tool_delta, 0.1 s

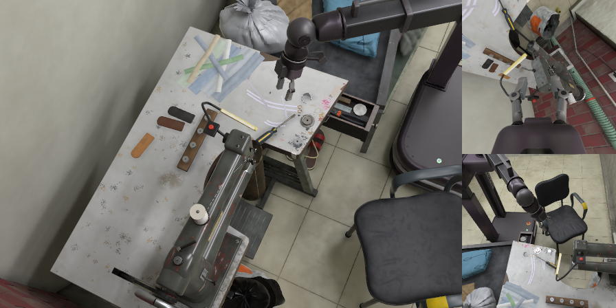R 28 1322 686, -23 90 -37, 45 -24 -86, 38. Camera 2449, -8 93 36, 100 9 0

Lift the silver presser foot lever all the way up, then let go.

R461477510498501517500
